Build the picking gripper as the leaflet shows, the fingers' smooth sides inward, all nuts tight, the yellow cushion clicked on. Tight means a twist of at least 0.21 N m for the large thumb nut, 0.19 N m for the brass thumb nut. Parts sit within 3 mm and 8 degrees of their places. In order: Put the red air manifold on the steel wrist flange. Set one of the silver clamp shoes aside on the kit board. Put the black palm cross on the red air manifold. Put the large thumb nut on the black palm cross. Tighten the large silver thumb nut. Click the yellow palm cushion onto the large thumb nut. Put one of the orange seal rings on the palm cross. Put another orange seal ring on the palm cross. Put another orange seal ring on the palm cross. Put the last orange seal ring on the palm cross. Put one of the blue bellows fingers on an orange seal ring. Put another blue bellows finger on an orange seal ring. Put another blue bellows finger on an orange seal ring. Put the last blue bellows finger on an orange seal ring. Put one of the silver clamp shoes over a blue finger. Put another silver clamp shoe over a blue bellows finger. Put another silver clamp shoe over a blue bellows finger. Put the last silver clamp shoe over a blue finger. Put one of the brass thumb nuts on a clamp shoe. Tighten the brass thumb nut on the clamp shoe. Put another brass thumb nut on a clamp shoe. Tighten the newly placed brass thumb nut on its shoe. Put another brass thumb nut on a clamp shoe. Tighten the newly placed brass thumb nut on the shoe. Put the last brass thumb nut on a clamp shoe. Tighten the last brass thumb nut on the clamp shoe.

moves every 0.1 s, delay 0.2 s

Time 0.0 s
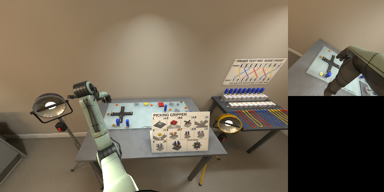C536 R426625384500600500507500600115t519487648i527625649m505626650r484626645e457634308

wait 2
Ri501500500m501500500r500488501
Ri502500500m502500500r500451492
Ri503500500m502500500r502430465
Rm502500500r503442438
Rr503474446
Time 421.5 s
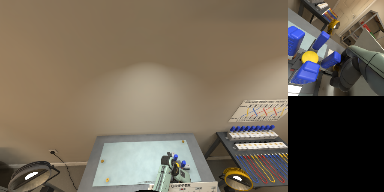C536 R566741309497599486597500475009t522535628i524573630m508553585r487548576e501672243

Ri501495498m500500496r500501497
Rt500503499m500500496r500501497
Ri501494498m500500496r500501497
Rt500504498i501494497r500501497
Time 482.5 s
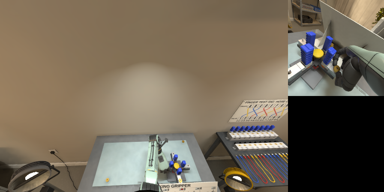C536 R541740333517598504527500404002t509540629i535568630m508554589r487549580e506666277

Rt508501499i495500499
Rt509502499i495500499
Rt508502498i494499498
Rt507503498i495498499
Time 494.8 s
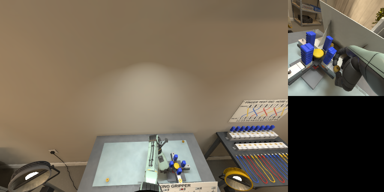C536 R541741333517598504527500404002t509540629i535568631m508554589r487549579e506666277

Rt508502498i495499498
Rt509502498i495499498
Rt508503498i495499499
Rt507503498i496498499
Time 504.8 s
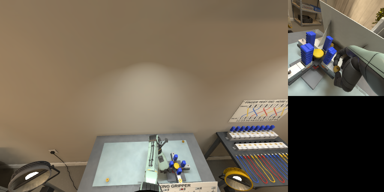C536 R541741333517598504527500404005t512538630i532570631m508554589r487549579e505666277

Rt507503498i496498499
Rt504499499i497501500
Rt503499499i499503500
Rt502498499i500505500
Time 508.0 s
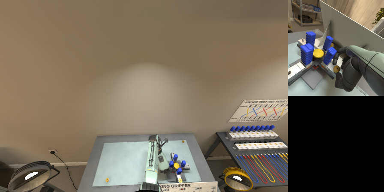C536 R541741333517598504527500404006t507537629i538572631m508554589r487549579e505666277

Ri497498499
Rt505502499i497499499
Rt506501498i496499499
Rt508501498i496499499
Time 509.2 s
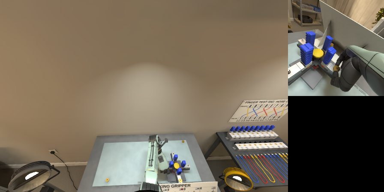C536 R541741333517598504527500404009t521535630i524573630m508554589r487549579e505666277

Rt492500499i507500500
Rt487502500i511497500
Rt487504500i511494500
Rt493505500
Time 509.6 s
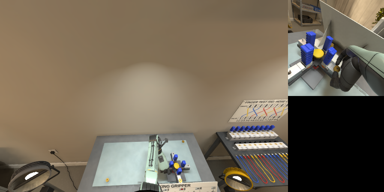C536 R541741333517598504527500404013t519533629i527578631m508554589r487549579e505666277

Rt499505499i501494499
Rt504506500i497494499
Rt505506499i496494498
Rt505504499i497497499
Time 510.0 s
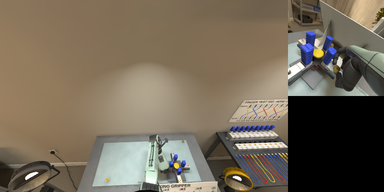C536 R541741333517598504527500404005t507538629i538571630m508554589r487549579e505666277

Ri497498499
Rt506502499i497499499
Rt507501499i496499499
Rt508501499i495500499
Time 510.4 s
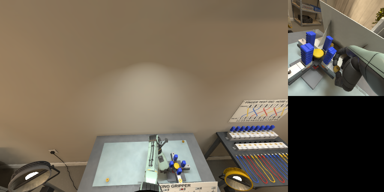C536 R541741333517598504527500404002t510540629i534569630m508554589r487549579e506666277

Rt508502499i494499499
Rt508502498i494499499
Rt508503498
Ri498497499
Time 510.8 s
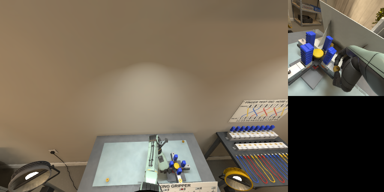C536 R541741333517598504527500404007t516537630i529572631m508554589r487549579e506666277

Rt503499499i499502500
Rt502498499i500505500
Rt500498499
Rt495499499i505502500
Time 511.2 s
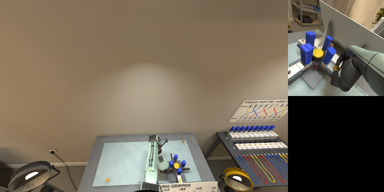C536 R541741333517598504527500404009t521535630i524573630m508554589r487549579e506666277

Rt489501500i510498500
Rt487503500i512495500
Rt490504500i508495500
Rt497505500i503495500
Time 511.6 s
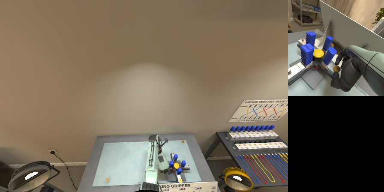C536 R541741333517598504527500404012t516534629i530577631m508554589r487549579e505666277

Rt502506499i498494499
Rt504507499i496494499
Rt504505499
Rt504503499i497498499
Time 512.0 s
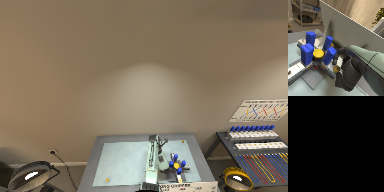C536 R541741333517599504527500404004t508539629i537570630m508554589r487549579e505666277

Rt505502499
Rt507502499i496499499
Rt508502499i495500499
Rt508502498i494500498
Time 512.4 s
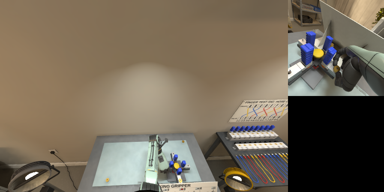C536 R541741333517598504527500404003t510539629i534569631m508554589r487549579e505666277

Rt508503498i494499498
Rt508503498
Ri497497499
Rt503499499i498501500
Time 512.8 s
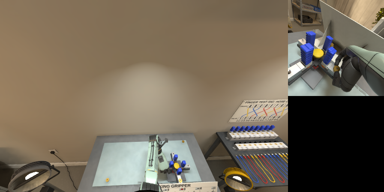C536 R541741333517598504527500404007t517537630i527573630m508554589r487549579e506666277

Rt502498498i499504500
Rt501498499i500505500
Rt498499499i504503500
Rt492500500i509500500
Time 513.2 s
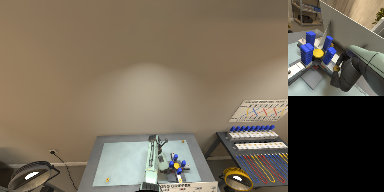C536 R541741333517598504527500404010t521534629i524575630m508554589r487549579e505666277

Rt488502500i512496500
Rt488504500i510495500
Rt494505500i505495500
Rt500506500i500494500
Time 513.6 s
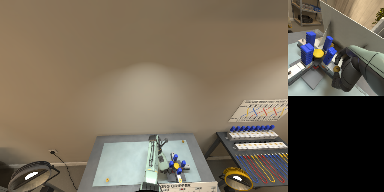C536 R541741333517598504527500404012t514534629i533576630m508554589r487549579e505666277

Rt504507499i497493499
Rt505505500i496495499
Rt504504499
Rt505503499i497499499
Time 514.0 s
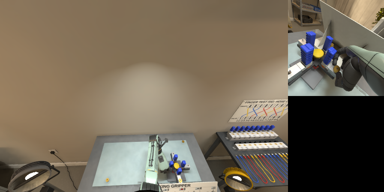C536 R541741333517599505527500404002t509540629i536569630m508554589r487549579e505666277

Rt506502499i496499499
Rt507501499i495499499
Rt508502498i495499498
Rt508502498i494499498
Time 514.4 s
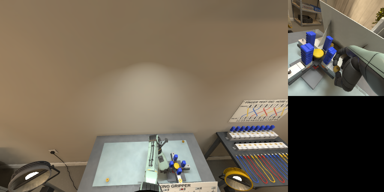C536 R541741333517598504527500404003t511539629i534569631m508554589r487549579e505666277

Rt508503498i495499498
Rt507503498i496498499
hold
Rt503502498i499499499
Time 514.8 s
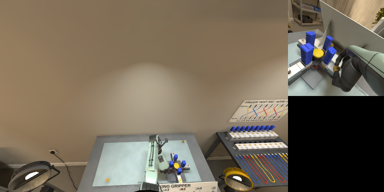C536 R541741333517598504527500404008t518536630i526573630m508554589r487549579e506666277

Rt502499499i500503500
Rt501497499i500505501
Ri500504500
hold
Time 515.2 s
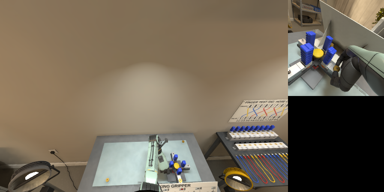C536 R541741333517598504527500404009t521535630i524574630m508554589r487549579e505666277

Ri500501500
hold
hold
Ri499502500m500499500
hold
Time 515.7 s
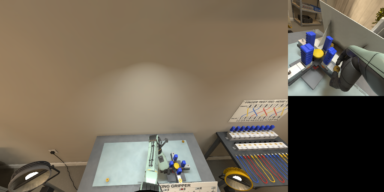C536 R541741333517598504527500404014t522533629i524578631m508554589r487549579e505666277

Ri499501500
Rt500498500i499502500
R500501500
Rt500499500i500501500
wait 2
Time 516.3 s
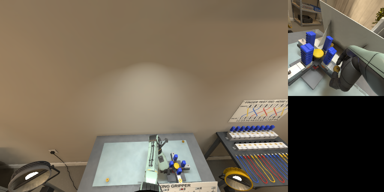C536 R541741333517598504527500404017t522531629i523581631m508553589r487549579e505666277

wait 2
Rt500502500i500498500
Rt500505500i500495500
hold
Ri500495500
R500500500t501497500i501495500
Ri501495500
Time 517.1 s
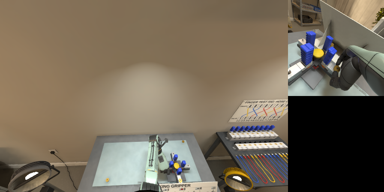C536 R541741333517598505527500404011t522534629i523578631m508553589r487549579e505666277

Rt500499500i500499500
Rt500503499i500498499
Rt500505498i500497498m500500497r500500497
Rt500506498i501495497m500500496
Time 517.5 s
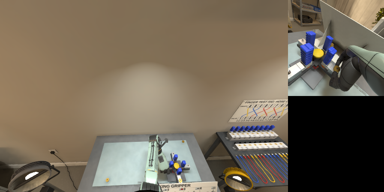C536 R541741333517598504527500404012t523532629i524574631m508553589r487549579e505666277

Rt500504498r500500496
Rt500505498i501494497m500500496r500500497
Ri501494498m500500496r500500497
Rm500500496r500500497
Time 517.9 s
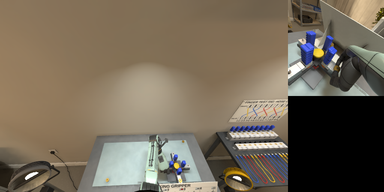C536 R541741333517598504527500404008t522536628i524573630m508553585r487549576e505666277

Rm500500496r500501497
hold
Rm500500497r500501497
Ri501493497m500501497r500501497
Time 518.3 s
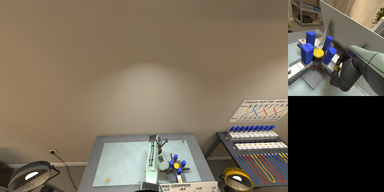C536 R541741333517598504527500404008t523536628i524573631m508553580r487549572e505666277

hold
Rm500501498r500501498
hold
hold
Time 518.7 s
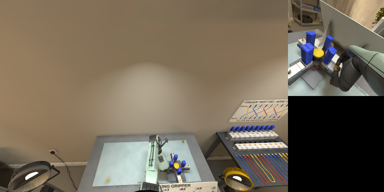C536 R541741333517598504527500404008t523536628i524573631m508554576r487551568e505666277

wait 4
Rt501505498i501495498m500500501r500500501
Rt500500499i500502500m500500502r500499502
Rt500497500i501505500m500500503r500499503
Rt496498500i504504500m500500503r500499503
Rt491500500i509500500m500500503
Rt487502500i511496500r500500502
Rt488504500i509495500m500500502
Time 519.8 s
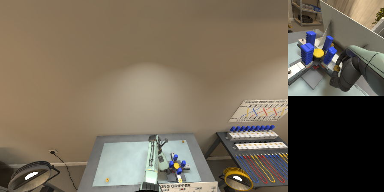C536 R541741333517598504527500404013t522534628i525577631m508554578r487550570e505666277

Rt495505500i504494500r500500502
Rt502508499i499493498m500500502
Rt506509498i495491497
Rt507507498r500500501
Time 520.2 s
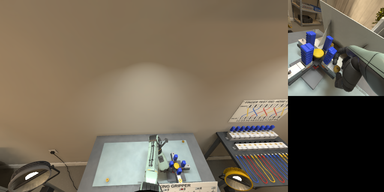C536 R541741333517598504527500404006t508537629i537572631m508554581r487550572e505666277

Ri496495498
Rt507505498
Rt507505498i495496497m500500501
Rt509505497i495496497
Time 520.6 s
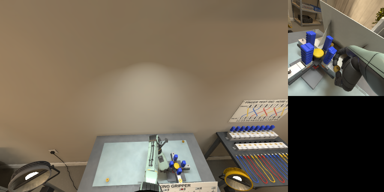C536 R541741333517598504527500404002t510540629i535568630m508554582r487550574e506666277

Rt509505497i494496497
Rt509506497i495496497
Rt509506497i496495497
Ri497494497r500500501
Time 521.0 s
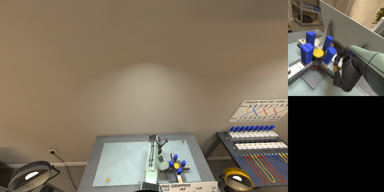C536 R541741333517598504527500404006t515538629i530571631m508554583r487550574e505666277

Rt504499499i498500500
Ri499503500
Rt502498498i500505500
Rt499499499i502504500
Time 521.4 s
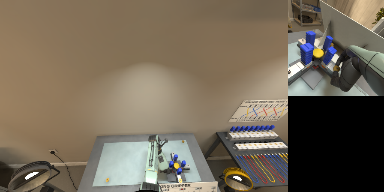C536 R541741333517598504527500404009t521536630i524573630m508554583r486550575e506666277

Rt494500499i507501500
Rt488502500i511497500
Rt487503500i511494500
Rt492504500i506494500
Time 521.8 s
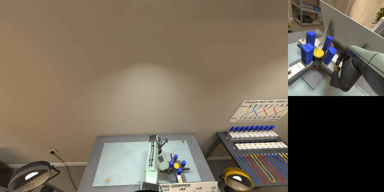C536 R541741333517598504527500404012t520534628i527578630m508554583r486550575e505666277

Rt499506499i500493499
Rt505509499i496492498
Rt506509498i495492497
Rt507506499i496495498
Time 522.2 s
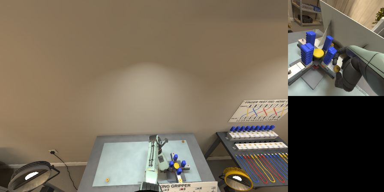C536 R541741333517598504527500404005t508538628i537570630m508554583r486550575e505666277

hold
Rt507505498i495496497
Rt508505497i495496497
Rt509505497i495496497
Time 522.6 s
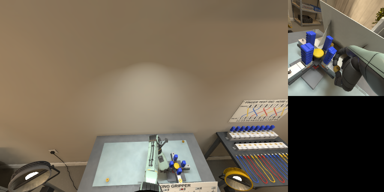C536 R541741334517598504527500404002t511540629i535568631m508554583r486550575e506666277

Rt509505497i495496497
Rt509506497i495495497
Rt508506496i496494497
Rt507507496
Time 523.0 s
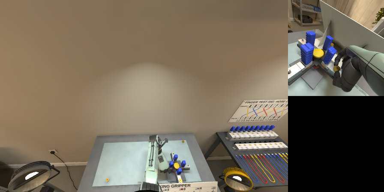C536 R541741333517598504527500404006t516537629i529572631m508554583r486550575e505666277

Rt503499499i499502500
Rt502498499i500505500
Rt500498499
Rt495499499i504502500
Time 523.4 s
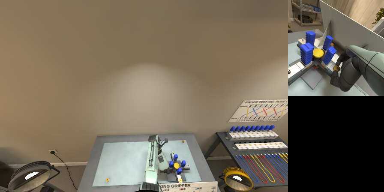C536 R541741333517598504527499404009t522536630i524573630m508554583r486550575e505666277

Rt490501500i510498500
Rt487503500i512495500
Rt490504500i509494500
Rt496505499i503494499
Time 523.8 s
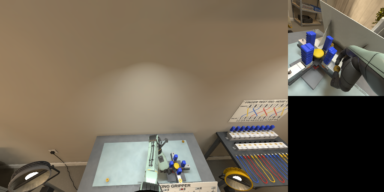C536 R541741334517598504527500404012t517534628i529577631m508554583r486550575e505666277

Rt502508499i497493498
Rt506509498i495492497
Rt507507499i496494498
Ri496495498
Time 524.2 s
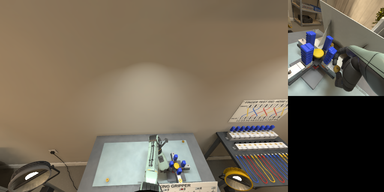C536 R541741333517598504527500404003t509539628i536569630m508554583r486550575e505666277

Rt507505498i495496498
Rt508504497i495496497
Rt509504497i495496497
Rt509505497i495496497
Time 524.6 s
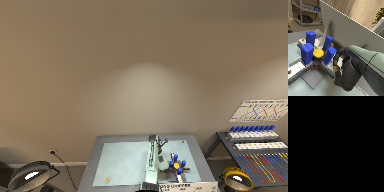C536 R541741334517598504527500404002t511540629i534569631m508554583r486550575e506666277

Rt509506497i495495497
Rt508506497i495495498
Rt507507496
Rt503500499i498501500
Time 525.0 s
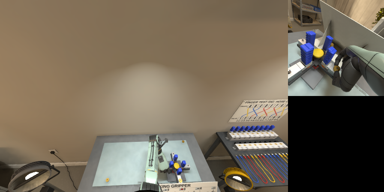C536 R541741333517598504527500404007t518537629i528572630m508554583r486550575e506666277

Rt502499498i500504500
Rt501498498i500505500
Rt498498499i503503500
Rt492500500i507500500
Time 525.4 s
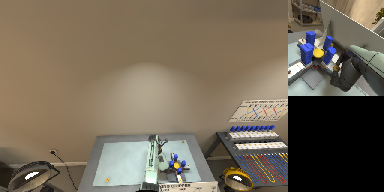C536 R541741334517598504527500404010t522535629i524575631m508554583r486550575e505666277

Rt488502500i512496500
Rt488504500i511494500
Rt493505500i505494500
Rt500507500i499493499
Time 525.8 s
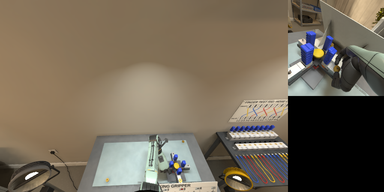C536 R541741334517598505527500404011t515534628i532576631m508554583r486550575e505666277

Rt505509499i495492498
Rt506508498i495492497
Rt507505498i496495497
hold
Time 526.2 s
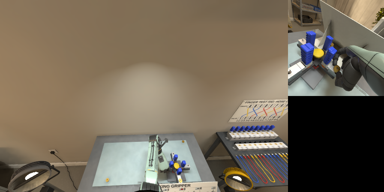C536 R541741333517598504527500404001t509541629i536568630m508554583r486550575e505666277

Rt508504498i496496497
Rt508505498i495496497
Rt509505497i494496497
Rt509505497i494496497
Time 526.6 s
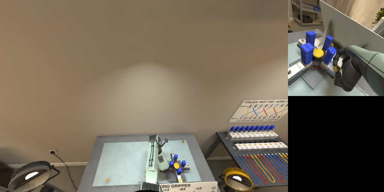C536 R541741333517598504527500404003t512539629i534569630m508554583r486550575e505666277

Rt509506497i495495497
Rt508506496
hold
Rt503499499i499502500
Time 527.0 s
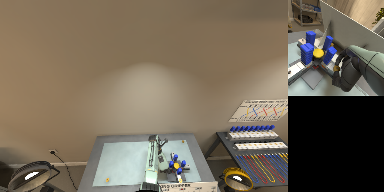C536 R541741333517598504527500404007t518537630i526573631m508554583r486550575e505666277

Rt502497499i500505500
Rt500498499i501504500
Rt494499499i505501500
Rt489501500i510498500
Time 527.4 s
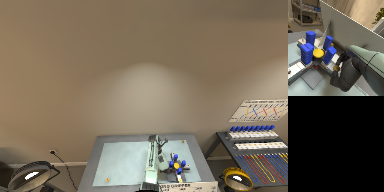C536 R541741334517598504527500404011t522535629i524575631m508554583r486550575e505666277

Rt487503500i512495500
Rt491504500i508495500
Rt498506500i502494499
Rt503508499i496492498
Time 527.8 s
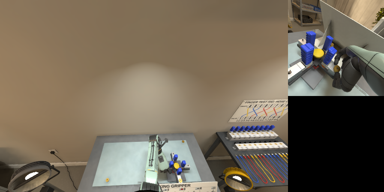C536 R541741334517598505527500404010t512535628i535575631m508554583r486550575e505666277

Rt506509498i495491497
Rt507506499i496494498
Ri496495498
Rt507505498i495496497
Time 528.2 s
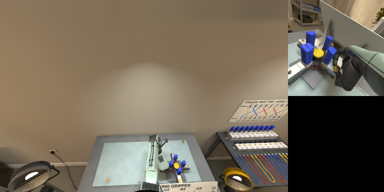C536 R541741334517598504527500404001t510541628i535568630m508554583r486550575e505666277

Rt508505497i495496497
Rt509505497i495496497
Rt509505497i495496497
Rt509506497i495495497
